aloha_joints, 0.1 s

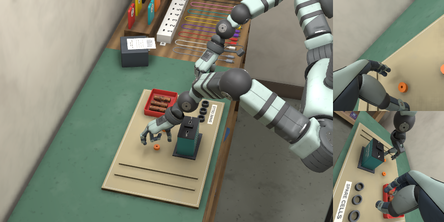R joints 148 48 26 118 22 -19 -75, 464 -197 998, -1 0 -100, 58 81 0, 13, tips 12 22 104, 13 57 106, 6 37 62, -8 34 55. L joints 121 -9 37 86 49 0 23, 580 44 907, 0 0 -100, -94 -34 0, 72, tips 13 3 105, 20 -82 105, 5 -81 105, -8 -34 55. Torso joints 721. Base. Camera 265 1357 2236, 16 -73 -66, -97 -23 2
[2.107, -0.163, 0.645, 1.498, 0.857, 0.002, 0.404, 0.89, 0.013, 0.003, 0.105, 0.020, -0.082, 0.105, 0.005, -0.081, 0.105, -0.008, -0.034, 0.055, 2.581, 0.844, 0.450, 2.056, 0.379, -0.326, -1.302, 0.16, 0.012, 0.022, 0.104, 0.013, 0.057, 0.106, 0.006, 0.037, 0.062, -0.008, 0.034, 0.055, 0.721, 0.000, 0.000, 0.000]

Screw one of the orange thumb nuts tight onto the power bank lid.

[2.099, -0.166, 0.643, 1.499, 0.855, 0.012, 0.410, 0.89, 0.013, 0.003, 0.105, 0.020, -0.082, 0.105, 0.005, -0.081, 0.105, -0.008, -0.034, 0.054, 2.581, 0.844, 0.450, 2.056, 0.379, -0.327, -1.302, 0.15, 0.013, 0.022, 0.104, 0.013, 0.057, 0.105, 0.006, 0.036, 0.062, -0.008, 0.034, 0.055, 0.721, 0.000, 0.000, 0.000]
